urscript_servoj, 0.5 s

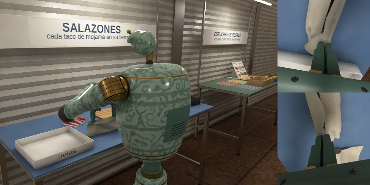R joints 50 13 -49 98 154 164 74, 435 -75 108, -3 0 -100, 100 1 -3, 2. L joints 59 22 -61 100 113 -138 29, 437 96 107, -3 1 -100, -100 -2 3, 2. Torso joints 403. Base. Camera -770 867 643, 70 -68 -24, -69 -72 2
servoj([0.8790, 0.2241, -0.8469, 1.7146, 2.6851, 2.8599, 1.2890]) # right
rq_move(251) # right
servoj([1.0377, 0.3882, -1.0675, 1.7422, 1.9809, -2.4132, 0.5041]) # left
rq_move(251) # left
set_torso([0.403])
set_base([0.000, 0.000, 0.0000])

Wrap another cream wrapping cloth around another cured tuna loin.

servoj([0.9498, 0.1147, -0.7894, 1.3472, 2.7696, 2.7266, 1.2162]) # right
rq_move(255) # right
servoj([1.0602, 0.2699, -1.0001, 1.3862, 1.9717, -2.4154, 0.2772]) # left
rq_move(255) # left
